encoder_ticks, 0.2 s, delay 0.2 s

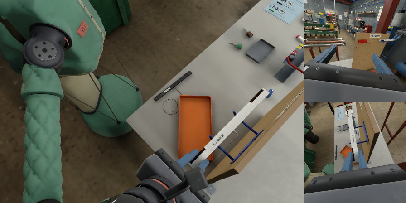R joints 56 74 -7 100 -68 96 -20, 641 -585 537, 48 58 -66, 77 -64 0, 17. L joints 69 23 -26 102 -102 60 -9, 840 22 587, 45 -89 -7, -89 -45 -10, 110. Torso joints 603. Camera 603 -654 981, -14 39 -91, 99 12 -10
2680,2895,1973,3185,1271,3142,1818,17,2828,2306,1757,3211,889,2734,1945,110,603

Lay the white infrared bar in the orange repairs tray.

2657,2922,2003,3295,1309,3102,1908,0,2828,2306,1757,3211,889,2734,1945,110,603
